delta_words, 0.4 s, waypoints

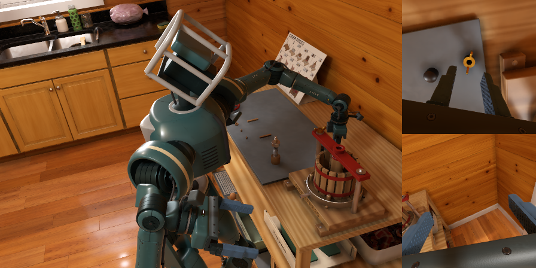R 42 608 529, 95 31 -3, -3 0 -100, 110. L 481 960 1261, 0 100 0, -14 0 -99, 37. Base. Camera 1047, -6 55 83, 99 10 0

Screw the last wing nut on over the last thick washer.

R right 0 L left 1 down 61 near 1 ccw 1 B500500500
